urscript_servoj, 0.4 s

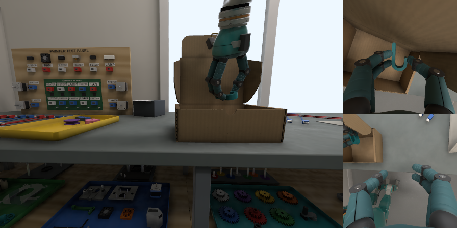R joints 126 121 -66 123 -63 84 -55, 419 -353 992, 33 19 -92, 6 -98 -18, 53, tips 0 -36 146, 12 35 147, -12 34 146. L joints 146 29 -91 85 -88 72 22, 545 -137 910, 41 -13 -90, 31 -91 28, 30, tips 0 24 145, 12 -24 147, -12 -24 146. Torso joints 316. Base. Head 2 8. Camera 180 3 897, 99 3 -14, 3 -100 0
servoj([2.2077, 2.1093, -1.1542, 2.1480, -1.1052, 1.4732, -0.9677]) # right
rq_move(148) # right
set_thumb([0.000, -0.036, 0.146]) # right
set_index([0.012, 0.035, 0.147]) # right
set_middle([-0.012, 0.034, 0.146]) # right
servoj([2.5427, 0.4984, -1.5856, 1.4902, -1.5439, 1.2543, 0.3760]) # left
rq_move(194) # left
set_thumb([0.000, 0.024, 0.145]) # left
set_index([0.012, -0.024, 0.147]) # left
set_middle([-0.012, -0.024, 0.146]) # left
set_torso([0.316])
set_base([0.000, 0.000, 0.0000])
set_head([0.0347, 0.1396])

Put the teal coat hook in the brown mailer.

servoj([2.2057, 2.1099, -1.1569, 2.1500, -1.1066, 1.4698, -0.9681]) # right
rq_move(147) # right
servoj([2.4705, 0.4600, -1.6617, 1.5137, -1.6291, 1.1632, 0.4464]) # left
rq_move(224) # left
set_thumb([0.000, 0.014, 0.142]) # left
set_index([0.012, -0.015, 0.145]) # left
set_middle([-0.012, -0.017, 0.144]) # left
set_torso([0.317])
set_head([0.0335, 0.1392])
